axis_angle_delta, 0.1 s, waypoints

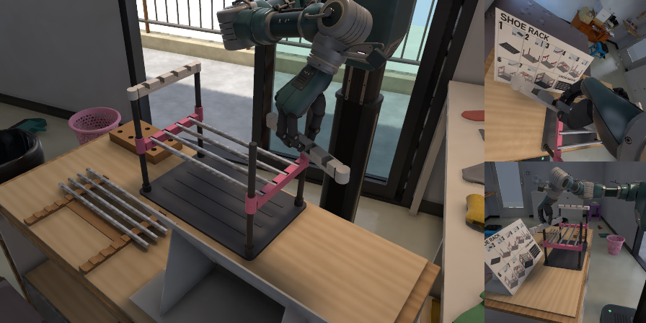R 563 152 1118, -15 7 -99, 91 -38 -16, 15, tips 15 32 124, 24 61 125, 7 62 125, -10 42 56, -22 42 51. Base. Camera 1159 465 1536, -65 -50 -58, -62 79 2

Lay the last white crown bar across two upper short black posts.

position: 0.2 -2.1 1.6; rotation: -0.02 -0.01 -1.00 15.8; gripper: 0.0; thumb: 0.2 2.0 -0.7; index: -0.3 -1.3 -0.5; middle: -0.1 -1.1 -0.5; ring: 0.1 -0.1 0.1; little: 0.1 -0.1 0.1
base: 0.0 -0.1 0.0
